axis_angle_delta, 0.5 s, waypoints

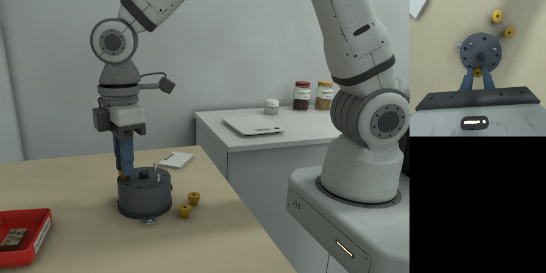R 522 -79 86, 0 0 -100, -25 97 0, 21. Base. Camera 552 519 343, -28 -90 -32, -96 29 1

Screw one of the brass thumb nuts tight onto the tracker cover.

position: 0.1 0.1 0.0; rotation: 0.00 0.00 1.00 10.7; gripper: 3.6
base: 0.0 0.0 0.0
